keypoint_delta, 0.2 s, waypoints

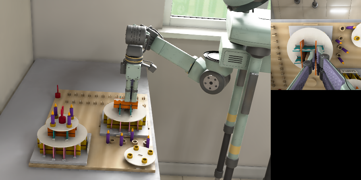R 28 621 1249, -1 100 1, 2 1 -100, 2. Camera 1570, 3 43 90, 100 -7 0

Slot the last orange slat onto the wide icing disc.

R499507500502500495502500504
